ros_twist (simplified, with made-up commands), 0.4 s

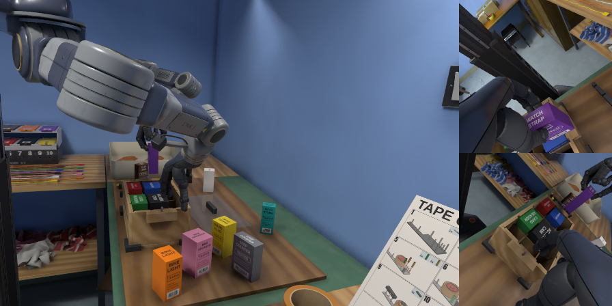R 342 -176 168, 0 0 -100, -24 97 0, 82, tips 15 -2 124, 24 95 125, 6 95 125, -10 41 65, -22 39 60. L 330 129 239, 2 2 -100, 100 -3 2, 25, tips 15 -26 125, 24 -66 126, 7 -66 125, -9 -41 57, -22 -41 51. Base. Camera 172 -905 462, 38 90 -22, 92 -38 8

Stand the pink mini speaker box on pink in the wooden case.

right_twist: {linear: {x: 0.081, y: -0.177, z: -0.042}, angular: {x: 0.01, y: 0.01, z: 0.29}}
right_gripper: {position: 0.082}
right_thumb: {thumb_x: 0.000, thumb_y: 0.000, thumb_z: 0.000}
right_index: {index_x: 0.000, index_y: 0.000, index_z: 0.000}
right_middle: {middle_x: 0.000, middle_y: 0.000, middle_z: 0.000}
right_ring: {ring_x: 0.000, ring_y: 0.000, ring_z: 0.000}
right_little: {little_x: 0.000, little_y: 0.000, little_z: 0.000}
left_twist: {linear: {x: 0.082, y: -0.099, z: -0.039}, angular: {x: 0.04, y: -0.04, z: 0.06}}
left_gripper: {position: 0.010}
left_thumb: {thumb_x: 0.000, thumb_y: 0.000, thumb_z: 0.000}
left_index: {index_x: 0.000, index_y: 0.000, index_z: 0.000}
left_middle: {middle_x: 0.000, middle_y: 0.000, middle_z: 0.000}
left_ring: {ring_x: -0.001, ring_y: -0.006, ring_z: -0.004}
left_little: {little_x: 0.000, little_y: 0.000, little_z: 0.000}
cmd_vel: {linear: {x: 0.000, y: 0.000}, angular: {z: 0.000}}
